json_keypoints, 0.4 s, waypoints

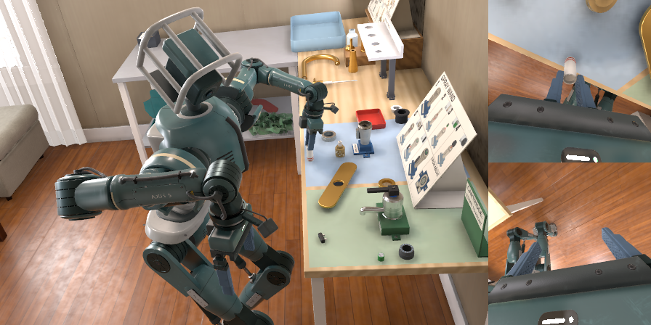R 317 -450 327, 0 0 -100, 0 -100 0, 110. L 242 394 69, -15 -8 -99, 49 -87 0, 23. Base. Camera 645 -1052 1023, -35 75 -55, 93 34 -13
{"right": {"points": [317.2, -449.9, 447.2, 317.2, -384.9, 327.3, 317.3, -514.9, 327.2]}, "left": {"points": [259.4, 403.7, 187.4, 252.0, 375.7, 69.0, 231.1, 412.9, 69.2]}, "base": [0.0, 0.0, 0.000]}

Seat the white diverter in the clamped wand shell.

{"left": {"points": [282.7, 414.1, 237.3, 273.0, 390.7, 118.9, 257.0, 418.3, 119.1]}, "base": [-0.1, 0.0, 0.000]}
